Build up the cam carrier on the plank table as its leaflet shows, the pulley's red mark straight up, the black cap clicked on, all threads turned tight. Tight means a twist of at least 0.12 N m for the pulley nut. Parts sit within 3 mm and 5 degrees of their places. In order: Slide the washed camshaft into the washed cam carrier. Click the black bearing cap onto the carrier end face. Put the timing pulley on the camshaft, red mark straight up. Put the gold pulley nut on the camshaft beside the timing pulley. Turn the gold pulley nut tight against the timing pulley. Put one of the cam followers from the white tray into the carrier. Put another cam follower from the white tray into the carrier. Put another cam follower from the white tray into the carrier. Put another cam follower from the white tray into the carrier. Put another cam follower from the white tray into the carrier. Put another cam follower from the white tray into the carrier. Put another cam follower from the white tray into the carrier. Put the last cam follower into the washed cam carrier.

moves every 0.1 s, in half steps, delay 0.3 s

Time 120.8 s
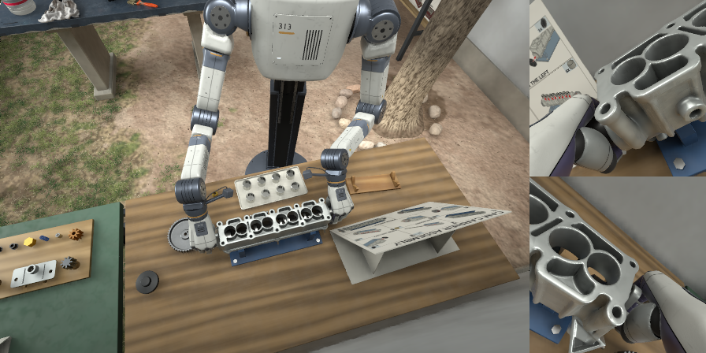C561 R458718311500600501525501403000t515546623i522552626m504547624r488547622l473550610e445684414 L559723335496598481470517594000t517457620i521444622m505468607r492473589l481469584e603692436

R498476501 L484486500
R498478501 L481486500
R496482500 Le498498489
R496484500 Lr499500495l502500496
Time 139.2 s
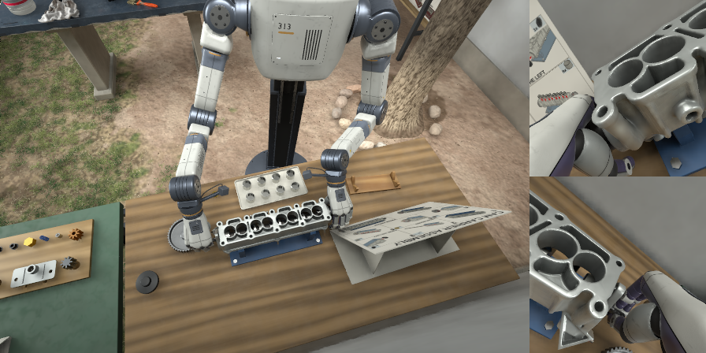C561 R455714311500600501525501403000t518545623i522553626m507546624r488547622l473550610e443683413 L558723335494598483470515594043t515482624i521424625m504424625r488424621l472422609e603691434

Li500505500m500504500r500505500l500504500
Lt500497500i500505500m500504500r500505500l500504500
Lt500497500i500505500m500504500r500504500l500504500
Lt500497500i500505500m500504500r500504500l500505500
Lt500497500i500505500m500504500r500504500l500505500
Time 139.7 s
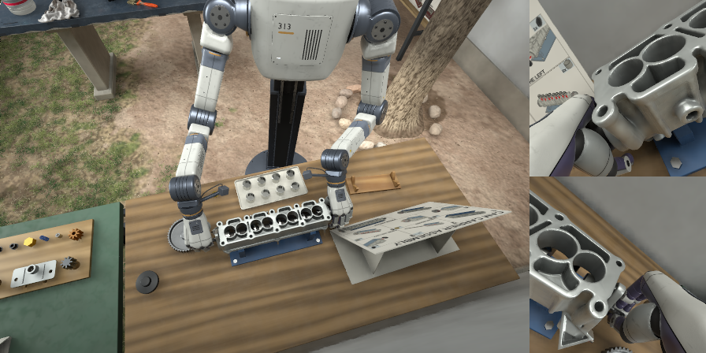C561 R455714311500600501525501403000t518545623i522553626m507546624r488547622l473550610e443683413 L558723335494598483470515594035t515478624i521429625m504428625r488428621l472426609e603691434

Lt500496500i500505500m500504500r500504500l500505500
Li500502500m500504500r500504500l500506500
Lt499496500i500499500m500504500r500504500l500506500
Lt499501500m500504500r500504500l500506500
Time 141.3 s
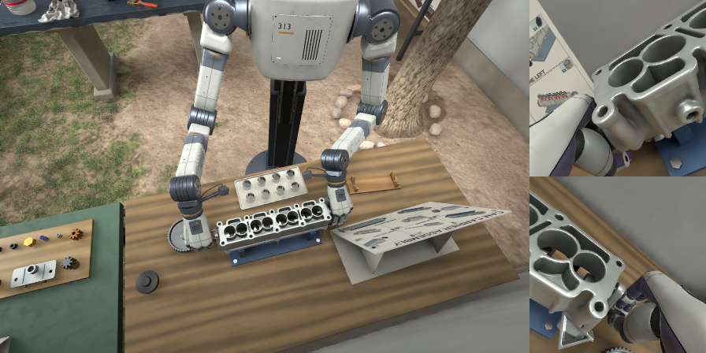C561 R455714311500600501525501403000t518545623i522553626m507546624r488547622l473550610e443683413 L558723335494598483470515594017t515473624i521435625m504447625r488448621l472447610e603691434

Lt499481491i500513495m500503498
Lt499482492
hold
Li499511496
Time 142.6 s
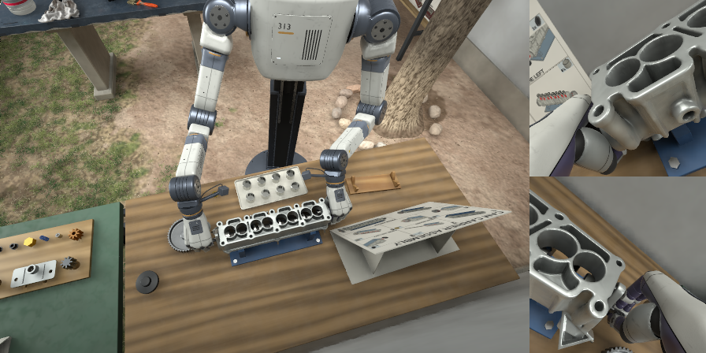C561 R455714311500600501525501403000t518545623i522553626m507546624r488547622l473550610e443683413 L558724335495598483470515594000t518457620i521444622m505465610r491467607l480461600e603691434

Lm501502495r500501495l502502496
Lr500501495
Lm501500496r500501495l502501496
Lr500500495l503501496
Lm501501497r500500495l503501496
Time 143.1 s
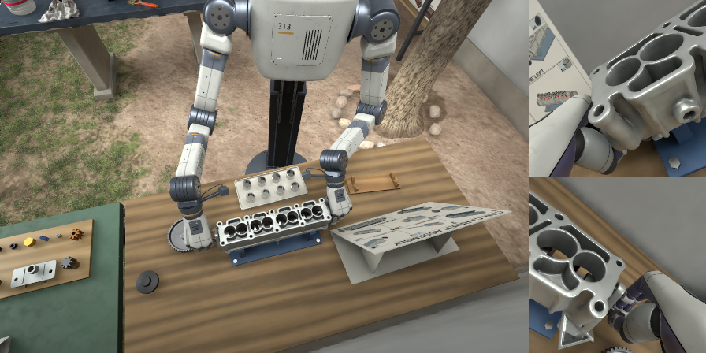C561 R455714311500600501525501403000t518545623i522553626m507546624r488547622l473550610e443683413 L558724335495598483470515594000t519457620i522445622m505469605r492472599l481466595e603691434

L504494502504502502500r500500496l503501496
L501494506515502505500
L501494509526502508500
Ri496476488 L499494510531502509500
L497494511531502509500
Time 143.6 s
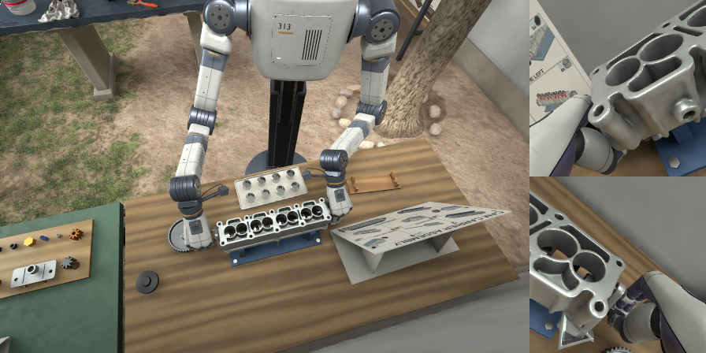C561 R455714311500600501525501403000t518545623i522553626m507546624r488547622l473550610e443683413 L558724336494599484470514594000t519457620i522444622m506468604r492473591l481468589e603691434

L497492511531502509500r499499496l502501496
L498492508526502508500m501501496e496494467
L499492506515500505500r500499496l502501496e501494478
Lr500499496l503500496
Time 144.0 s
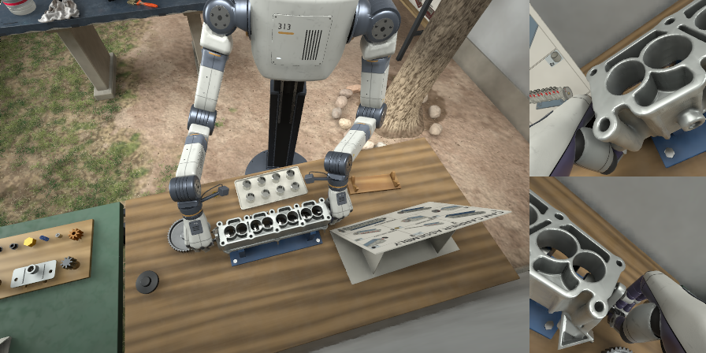C561 R455714310500600501525501403000t518545623i523553626m507546624r488547622l473550610e443683413 L557724338490599502470495595000t519457619i522445622m506467604r492473590l481468588e601691429

Lr500499496l503500496
Lm501501496r499499496l502500496
L501494502t499487494i499508497m501501497r500500498l502500498
L501496502t500496498i500503499m500500499r500500501l501500500
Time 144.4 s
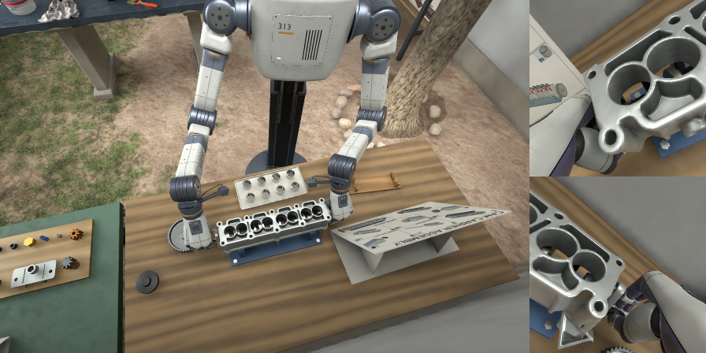C561 R455714310500600501525501403000t518545623i523553626m507546624r488547622l473550610e443683413 L557724339486598514470483594000t518456619i522444622m507467603r492472584l481469583e601690425

L501498502t500502499i500499500m499499501r500499503l500499502
Lt500504499i500497500m499496502r499498504l499498503
Lt500505500i500496501m499494503
L499500503t497521504i500480503m497474514r497478525l497480520
Lt496525505i500475503m497470517r497470531l495465525
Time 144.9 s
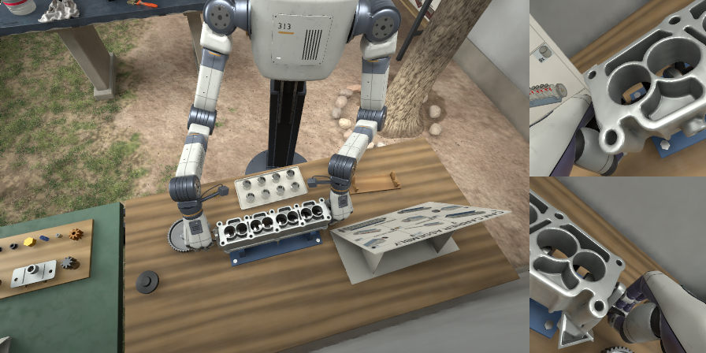C561 R455714311500600501525501403000t518545623i523553626m507546624r488547622l473550610e443683413 L557724339486598513470483594000t520459619i522442622m506466604r492471582l480469582e601690425

Lt496521504i499480502m499478513r497470527l495465520
Lt498508502i499497500m500483507r499478513l497479507
Lt499500501i500505500m501488504r500482507l498486502
Lr500487504l499490500
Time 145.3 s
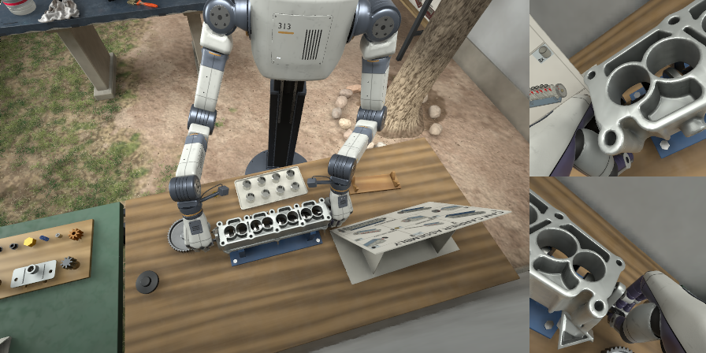C561 R455714311500600501525501403000t518545623i523553626m507546624r488547622l473550610e443683413 L557724339486598514470483594036t516480623i522420625m503438620r488447610l476443606e601690424

Lt500499500i500502500m500495501r500491503l499492500
hold
hold
hold
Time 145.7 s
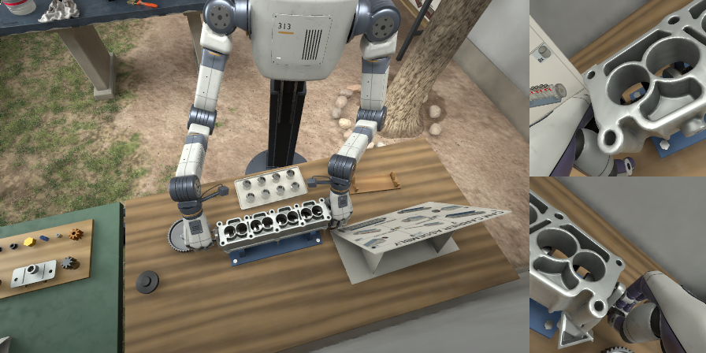C561 R455714311500600501525501403000t518545623i523553626m507546624r488547622l473550610e443683413 L557724339486598514470483594045t515483624i521422625m504424625r488425621l473423609e601690424

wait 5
L513494506500498507500
L524490509501496513500
L537486510500492519500
L537484510500492519500
L534486510500492519500
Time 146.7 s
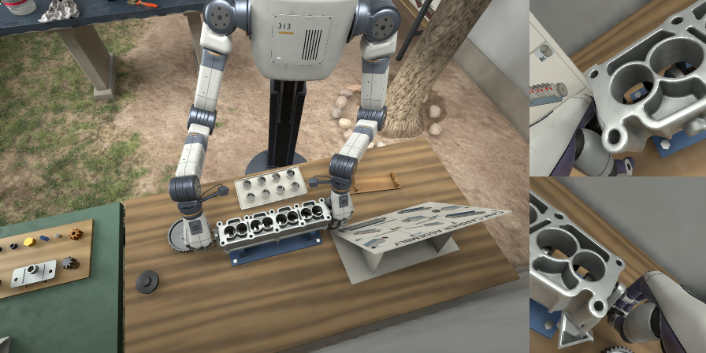C561 R455714311500600501525501403000t518545623i523553626m507546624r488547622l473550610e443683413 L558723339484598514470482594046t515483624i521423625m504423625r488423622l473421609e601690425

L527488509499494514500
hold
hold
hold
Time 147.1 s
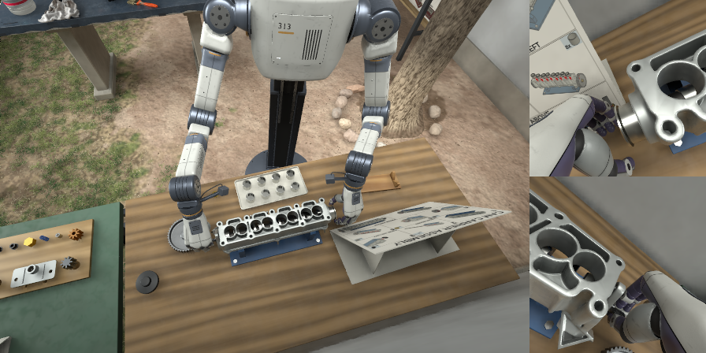C561 R455714311500600501525501403000t518545623i523553626m507546624r488547622l473550610e443683413 L564721341471595513468478592046t515483624i521423625m504423625r488423622l473421609e606690430

hold
hold
L507496503501496513500t500487500i500512500m500511500r500512500l500512500
L511494503501490525500
L515492502500484538500t500488500i500512500m500512500r500513500l500512500
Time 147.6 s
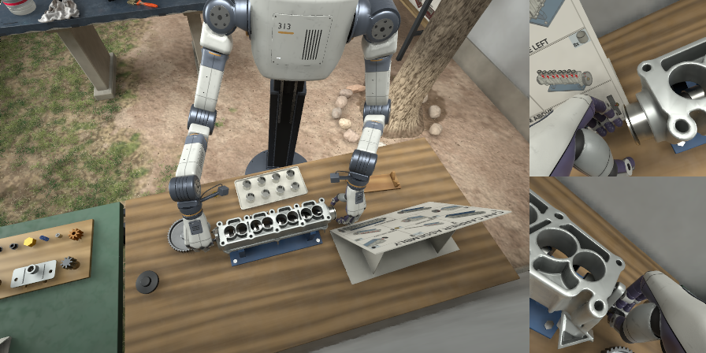C561 R455714311500600501525501403000t518545623i523553626m507546624r488547622l473550610e443683413 L565720341470594512467478592046t515483624i521423625m504423625r488423622l473421609e607690431

L515490502499482545500t500497499i500502500m500501500r500505500l500504500
L518490503501480548500t501486496i500507498m500503499r500504500l500504500
L518490503503480550500t500498500i500504500m500504500
L518490503501478551500t500500501
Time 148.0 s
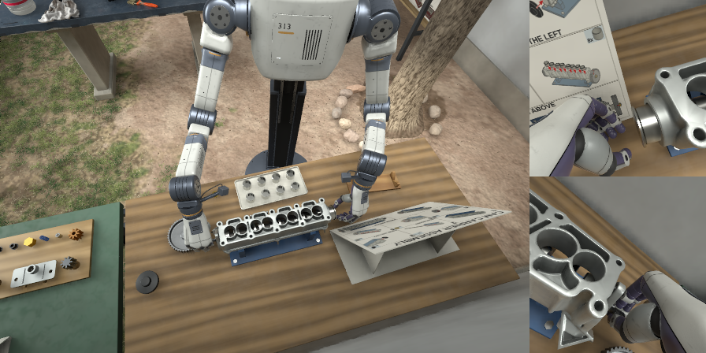C561 R455714311500600501525501403000t518545623i523553626m507546624r488547622l473550610e443683413 L566719341453588510465471589020t515470624i521435625m504435625r488436622l472434609e608690434

L517490504501478551500t500503501i500499500m501500500
L515492505500478549500t501485495i499508497m500504498
L514492503500480549500t500501500i500499500m500499500
L514492503500480549500t500494499i500504500m500503500
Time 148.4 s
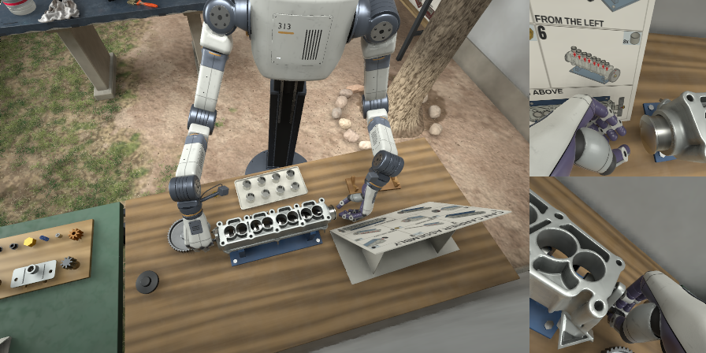C561 R455714311500600501525501403000t518545623i523553626m507546624r488547622l473550610e443683413 L569717341426567503465458584013t515467624i521439625m504438625r488439622l472437609e607691441

L514492503501480548500t501489496i500506498m500504499
L514494503501480548500t502483493i500510496m500506498
L509494504500480549500t499510503i500495502m500498501e483504522
Rt504530483i496475488 L501496502500480547500e490502522
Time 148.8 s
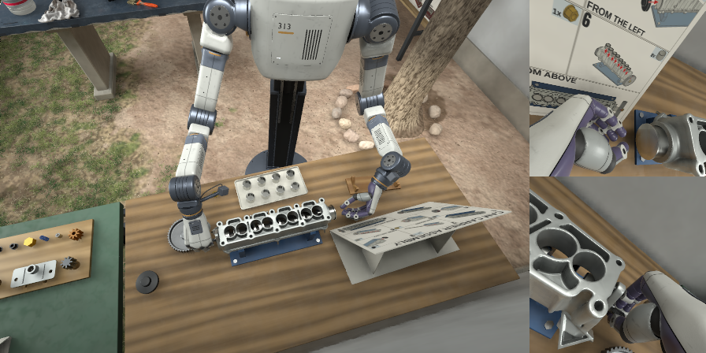C561 R455714311500600501525501403000t518545623i523553626m507546624r488547622l473550610e443683413 L570714341408539491470447579005t516461622i521442624m504440624r488439622l472437609e604692447

L487496498500482542500e497500518
L474500495501488528500i500498500e502498511
L465504493501494513500e498500501
L467504492e500500496
